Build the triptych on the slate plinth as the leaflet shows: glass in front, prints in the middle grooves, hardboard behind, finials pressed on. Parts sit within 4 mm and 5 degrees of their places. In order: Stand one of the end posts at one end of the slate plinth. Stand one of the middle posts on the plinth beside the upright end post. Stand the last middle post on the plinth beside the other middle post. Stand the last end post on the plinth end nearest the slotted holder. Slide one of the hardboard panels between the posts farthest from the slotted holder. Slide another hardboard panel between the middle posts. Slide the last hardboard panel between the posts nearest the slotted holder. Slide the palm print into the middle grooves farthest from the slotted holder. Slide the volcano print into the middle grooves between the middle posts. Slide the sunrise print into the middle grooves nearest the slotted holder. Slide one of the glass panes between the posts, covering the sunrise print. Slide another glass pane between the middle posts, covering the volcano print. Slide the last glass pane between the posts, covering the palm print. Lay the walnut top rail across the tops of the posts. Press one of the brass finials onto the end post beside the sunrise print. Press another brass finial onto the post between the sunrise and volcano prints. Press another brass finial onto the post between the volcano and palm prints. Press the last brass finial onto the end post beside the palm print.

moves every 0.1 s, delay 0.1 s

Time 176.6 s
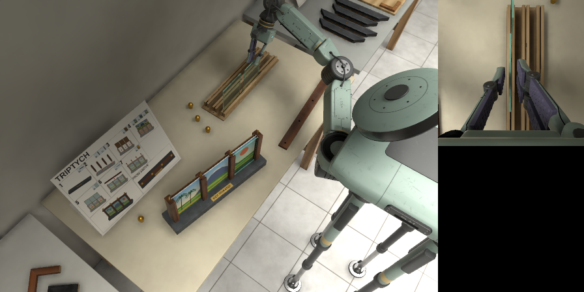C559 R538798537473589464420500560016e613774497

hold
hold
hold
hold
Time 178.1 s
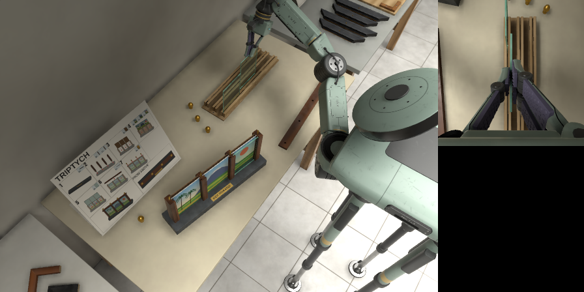C559 R532787537473589464421501561002e603768496

R446498489502502499500
R447496483501503499500
R449493477501503499500
R454492473501503500500
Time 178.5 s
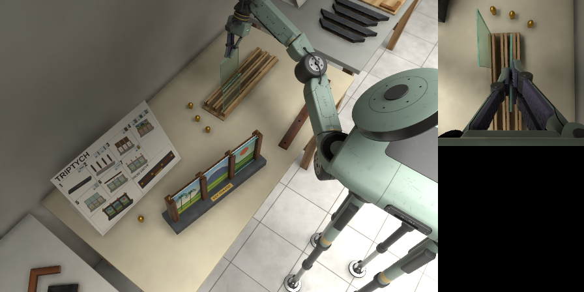C559 R511786533474590466423502563002e584766493

R457490467501502500500
R461488463501502500500
R464486459501502500500
R468485457501503500500
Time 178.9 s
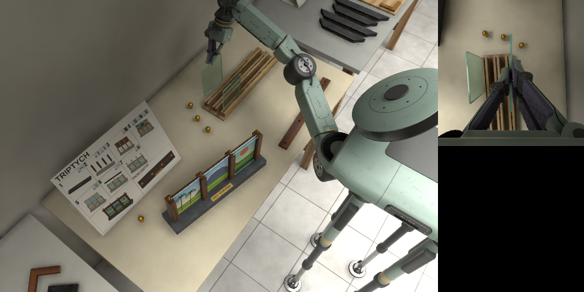C559 R493782520474591468425502566002e574763490

R472484454500502501500
R476483453500502501500
R479483452499502501500e498488492
R481483450499502501500
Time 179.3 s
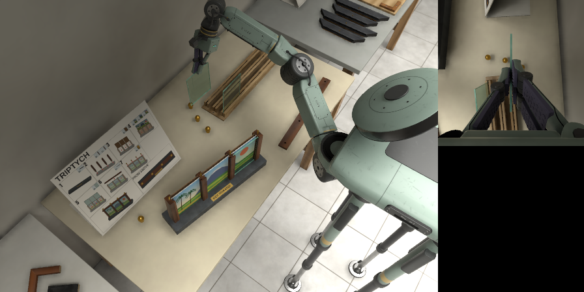C559 R481776501473591470427501568002e572760487

R485482449500502501500
R487481448500502501500e497491493
R490481449499502501500e495496495
R492481448499502502500e491501497
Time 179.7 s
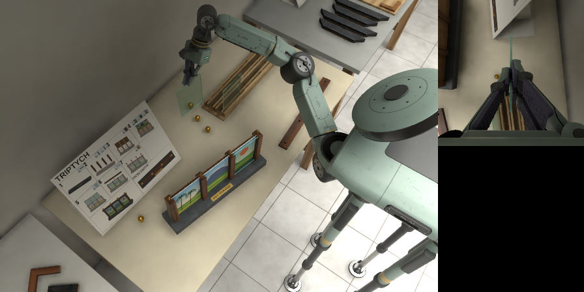C559 R474769481471591471429500571002e571754484

R495480447e491499495
R498480447499502501500e492495493
R501480446498502501500e490498494
R503481448e492497493
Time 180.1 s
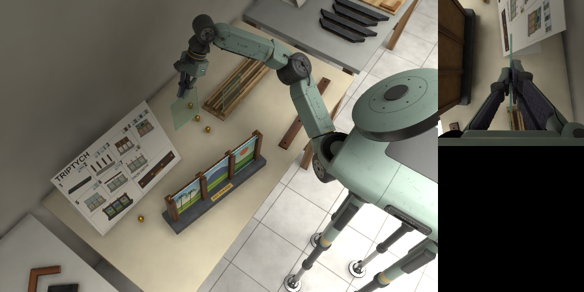C559 R472761459468590471431499572002e567753481

R506481449499501501500e490498493
R509480448499501502500e490497492
R513481449499501502500e493496493
R517481451498501501500e491498493
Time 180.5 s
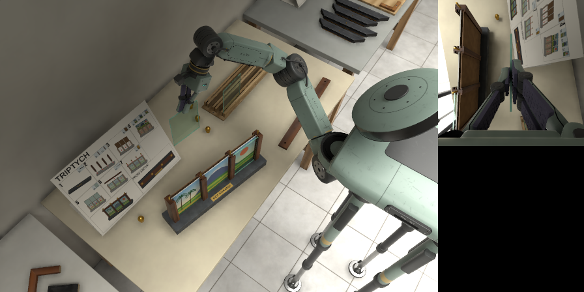C559 R474753438466589471433499574002e563752479

R523482453498501501500e494496494
R528483456498501501500
R535486463498501501500
R541488469498501501500e509497503
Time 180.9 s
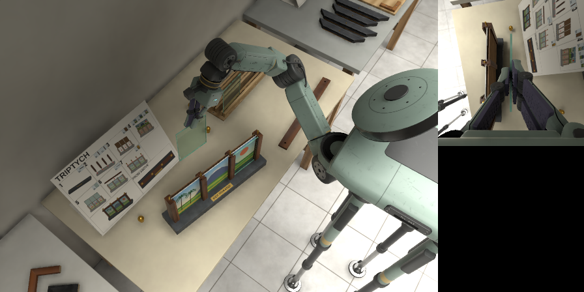C559 R482746418464588470434499575002e562750476

R542494481e505507508
R539499489499501500500e507509510
R527506495
R515511498
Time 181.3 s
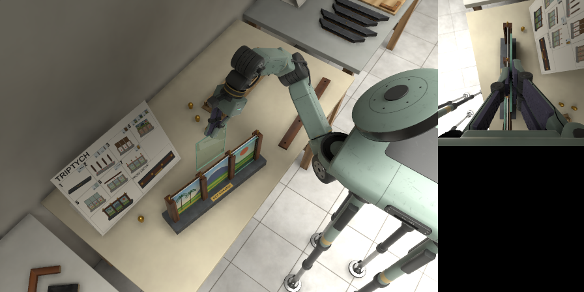C559 R499743409461587469436499577002e566751479

R505512500
R500509501
hold
hold
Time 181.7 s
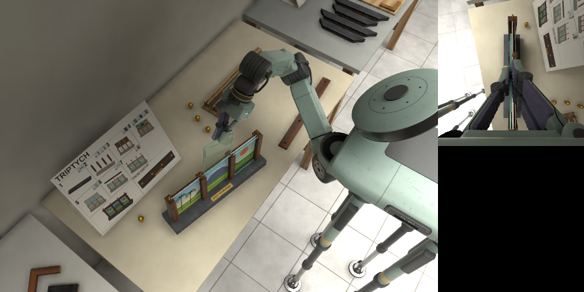C559 R503747408462587469436500577002e567753481

hold
R501501500499500501500
R501503499
R501504499500499501500
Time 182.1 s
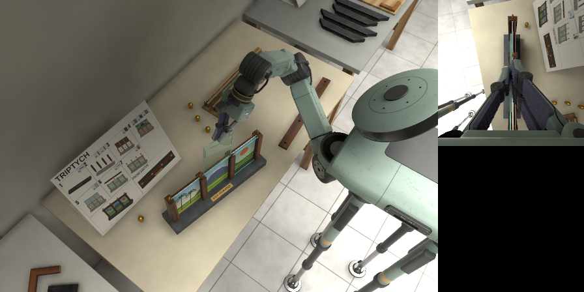C559 R503748408461586468436500577002e568754482

R501505500
R501505500
R502503502
R502502502
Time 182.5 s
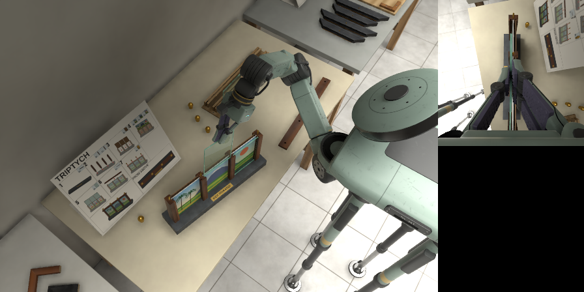C559 R503750408461586468435499576002e568755483

R501503501
R500505500
R500506500
R500505500
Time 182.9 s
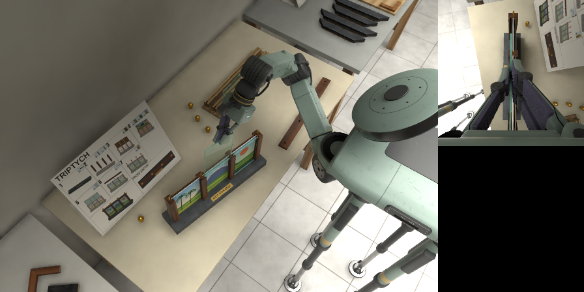C559 R504751408461586468435499576002e568756484

hold
hold
hold
R499506498501500499500
R497514497502500497500
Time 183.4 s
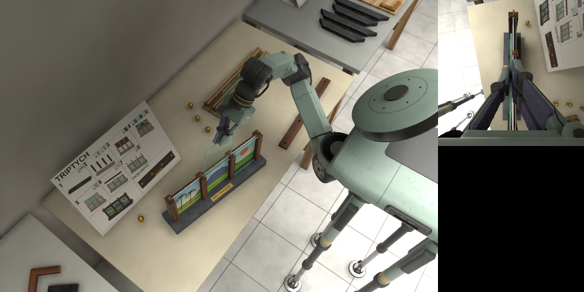C559 R503752408461586468435499576002e568757484

R495526496503501496500
R495536496503501496500
R498542497
R500544499
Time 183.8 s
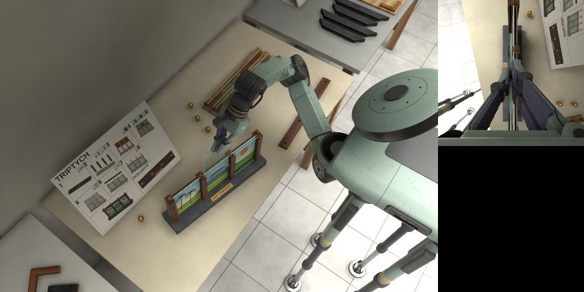C559 R502764407465589472436499577002e567759484

R501543500
R500539500e501524511
R500529500
R500521500
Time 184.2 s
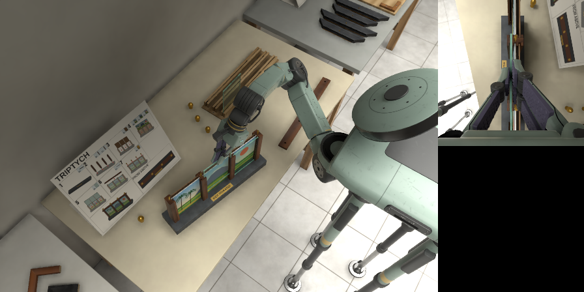C559 R502781406465589471436499577002e568768489

R501512500
R501506500
R500502500
hold
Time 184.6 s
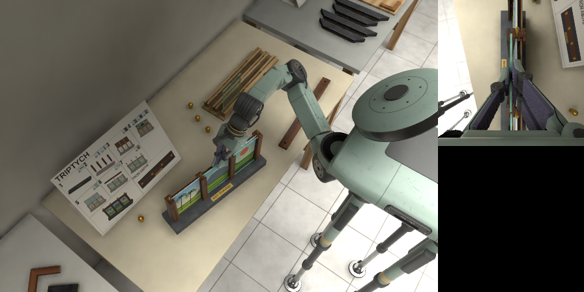C559 R502786406465589472436499577002e568772491

hold
hold
R500500500500500500510
R500500500500500500507
hold
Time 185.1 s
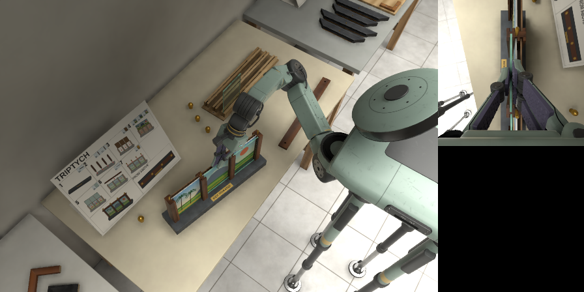C559 R502786406465589471436499577005e568772491

hold
R500498501
R500492500
R500486504
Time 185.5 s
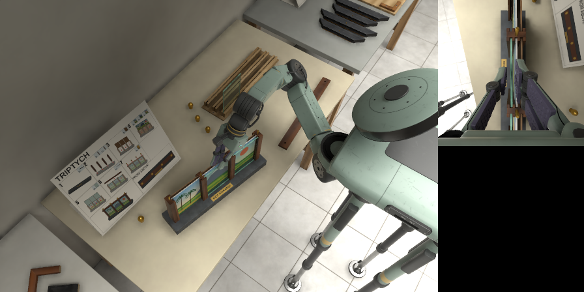C559 R502786406465589472436499577013e568771491

R500483512499499500500
R499486525499498501507
R499492538499497501500
R500498547499497501500
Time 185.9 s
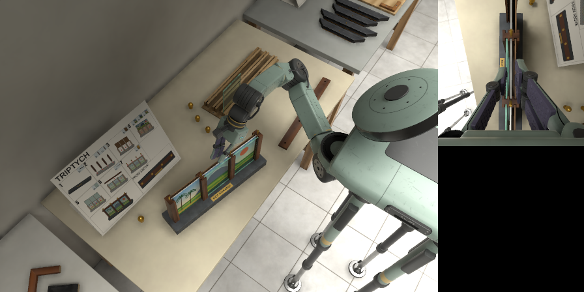C559 R501780411465589470435500576013e570771491

R501500552499497501500
R502500553499497501500
R503500552499497500500
R505501552499497501500e529509508
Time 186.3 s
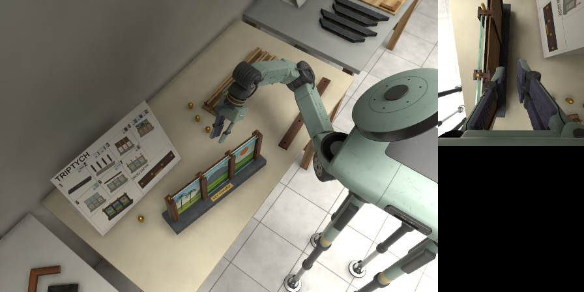C559 R502779432465588467431500573020e579780497

R507501552499497501500e532506507
R509501552500497501500e532501505
R509502552500497501500e529500503
R509503551499497501500e529497502
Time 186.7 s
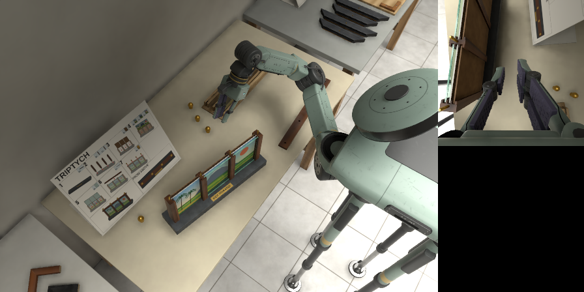C559 R505780453466587464428500569020e591784500

R511505551499497501500e526498501
R511506551499497501500e523496500
R511509551499497501500e521495499
R511510550499497501500e519492498
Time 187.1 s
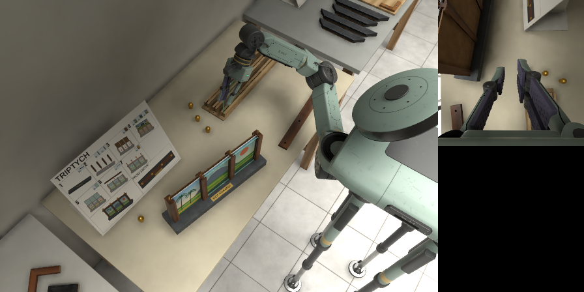C559 R509782475466585461425500566020e602783500

R511511550500497501500e514494498
R511513550500497501500e511493498
R510514547500497501500e507492498
R509512541500498500500
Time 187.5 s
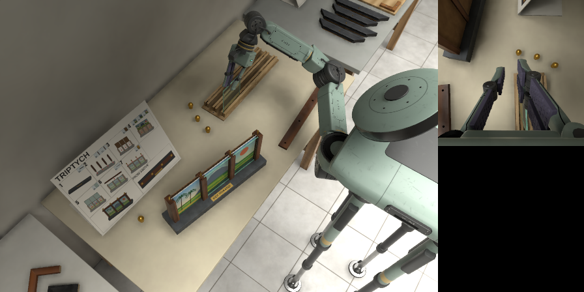C559 R514786495466584458422500562020e608781499

R507509529500499500500
R503506517500499500500e500497499
hold
hold
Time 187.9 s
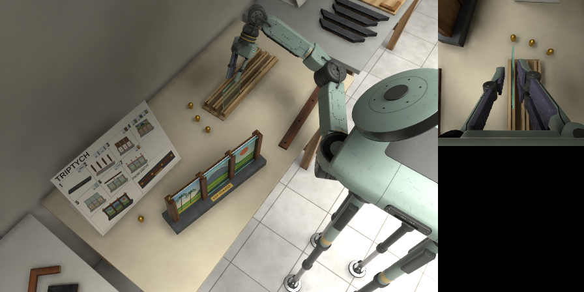C559 R517790508467584456420500560020e609780499

hold
hold
R500504500
R500509500
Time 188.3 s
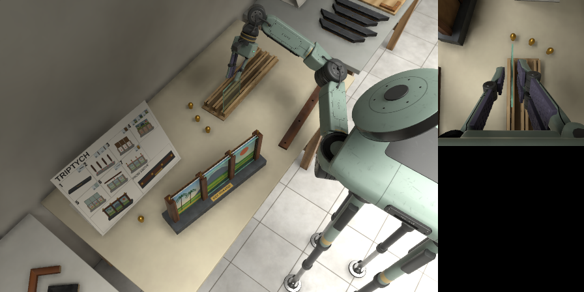C559 R517790509467584456420500560020e609779499

R499515500501501500500
R499518500
R500515500
R501509501
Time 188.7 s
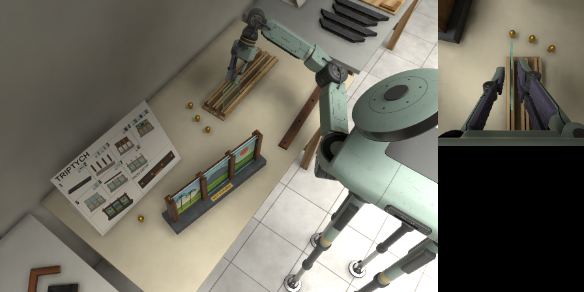C559 R516796508467584457421500561020e610782499

R500504500
hold
hold
R500500500500500500480
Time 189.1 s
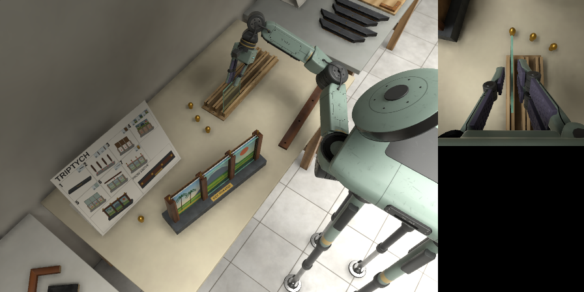C559 R516798509467584457421500561020e611784500

hold
hold
hold
hold
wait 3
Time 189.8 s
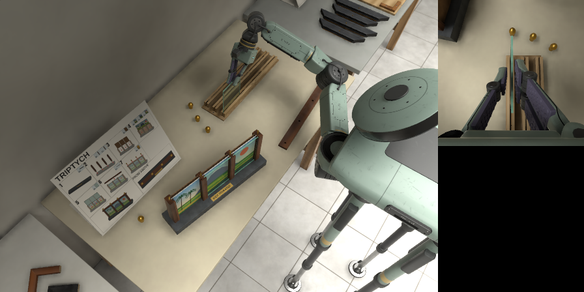C559 R516798509467584457421500561008e611784500

hold
hold
hold
hold
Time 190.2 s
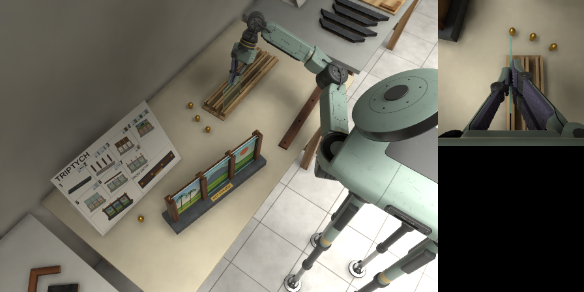C559 R516798509467584457421500561002e611784500

R500496500
R500491500
R500479500
R500469500
R500456500
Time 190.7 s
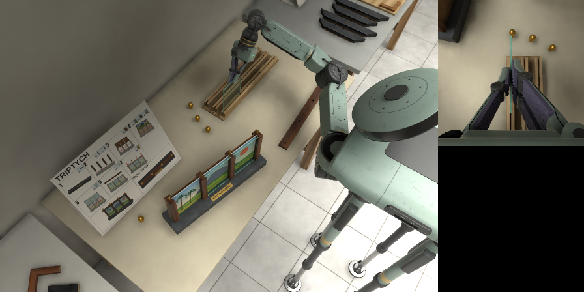C559 R516794509467584457421500561002e610781499

R499450499
R491453498
R480463496
R465478491501501498500
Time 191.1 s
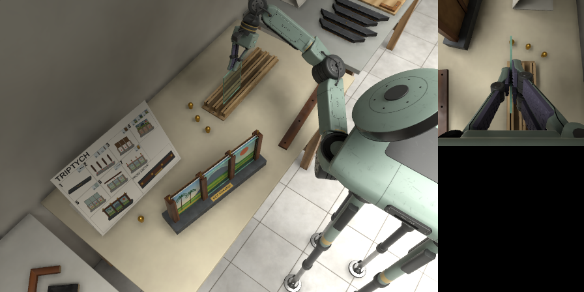C559 R515776508467584457421500561002e603771497

R456488485502502498500
R453492475502503498500
R457492468502503498500
R461491461502503498500
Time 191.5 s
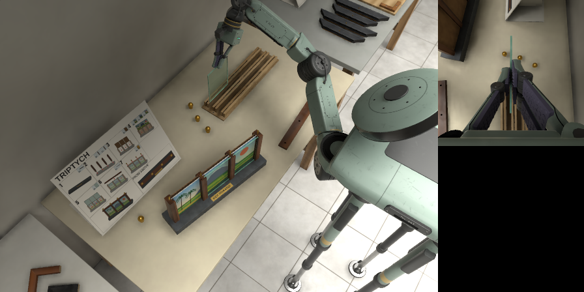C559 R499769503469586459422501562002e587764493

R465490456503503499500
R470489453502503499500
R474488451502503499500e486485488
R476488449501503500500e488484487
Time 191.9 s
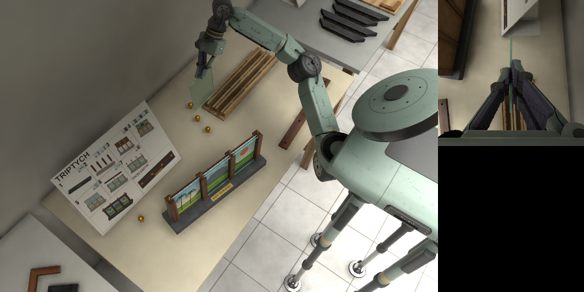C559 R485765486470588463424501565002e578759489

R479487449501503501500e486492490
R482487448501503501500e483497491
R483487447501503501500e480500491
R485487446500504501500e480499490
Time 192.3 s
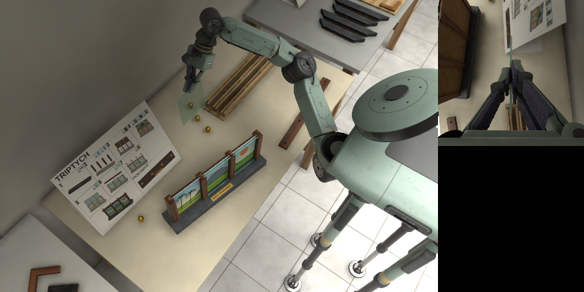C559 R476760465468589466427500569002e571754484

R487487446499503502500e478501490
R489487446499503502500e479501489
R490487445499503503500e480498487
R492486444499502503500e478499485
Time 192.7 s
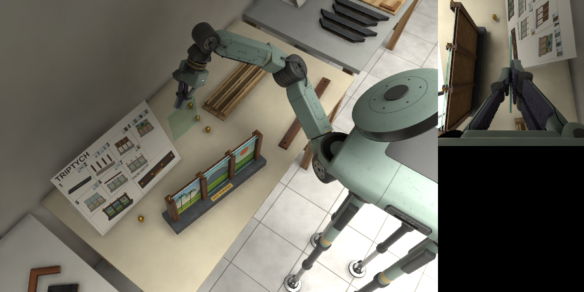C559 R470755443465588468431498572002e563754480

R494486444498502503500e477499484
R495487444497502502500e474502483
R497487444497502502500e477498481
R500487446497501503500e477499480
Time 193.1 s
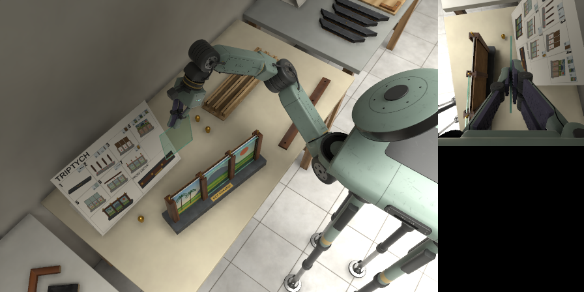C559 R467749420461586467433498575002e553754473

R503486446497501503500e480498479
R509486447497501503500e483497481
R515488451497501502500e484500483
R523492464497501502500e491503493
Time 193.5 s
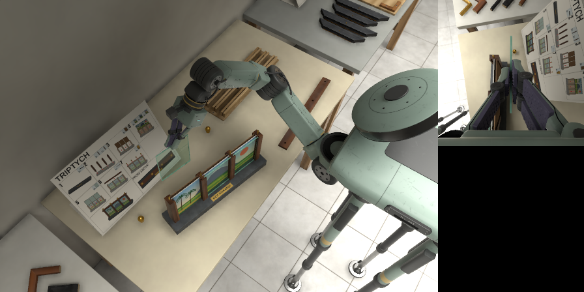C559 R468744398457583465435498576002e545753465

R525498479497501501500e500505503
R521505491498500501500
R512511498
R505512501
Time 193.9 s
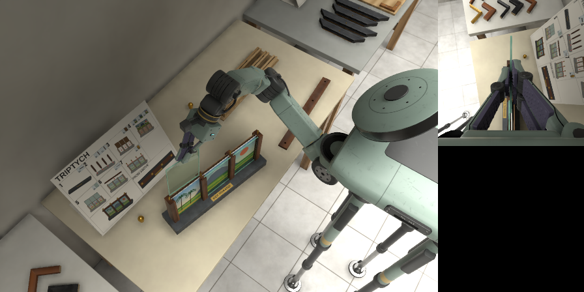C559 R477743387454581463436499577002e543754464

R502509501
hold
R500501500
hold
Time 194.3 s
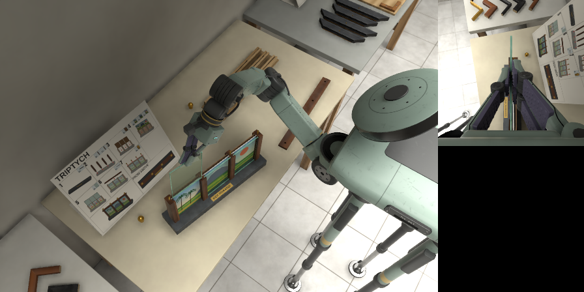C559 R479747387455581462435499576002e544756466

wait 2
R500501500
R499503500
R498504500
R498504499
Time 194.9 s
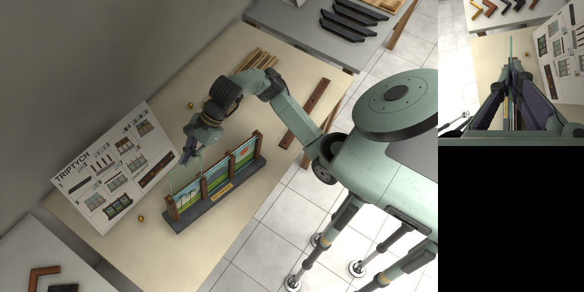C559 R478748387455581463436499576002e544757467

R499504499
R500505500
R501504501
R502503502
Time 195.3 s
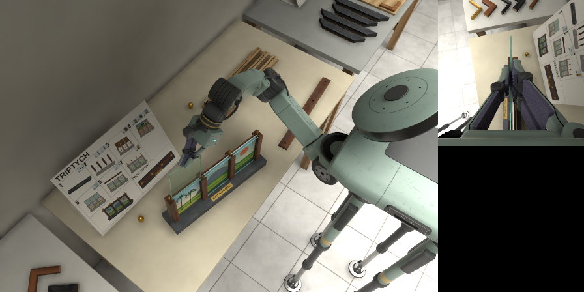C559 R478750387455581463436499576002e544758467

R502503501
R501504501
R500505500
R500505500
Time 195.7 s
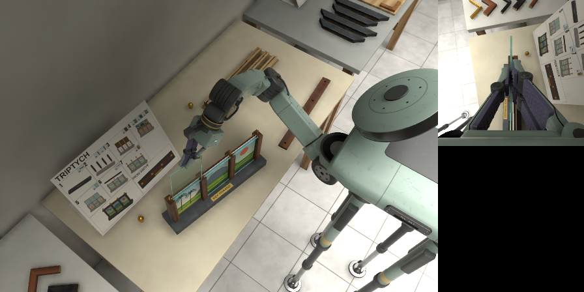C559 R478751387455581462436500576002e544759468

R500504500
hold
hold
R500499500
R500500500
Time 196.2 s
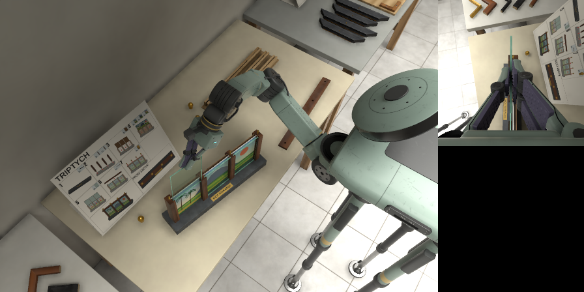C559 R478753387455581462436500576002e544760469

R499505498501500499500
R497513497502500498500
R495525496502500497500
R495536496502500497500
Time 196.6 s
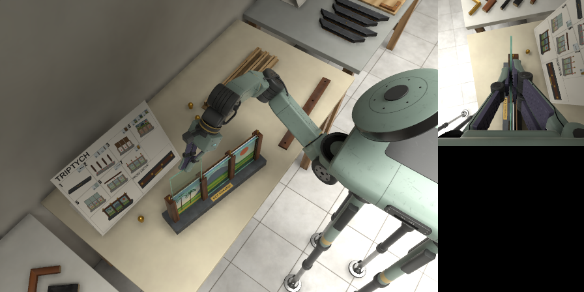C559 R477756386456582464435499576002e543760469

R497542498e495523509
R499545499
R500543500
R501539500
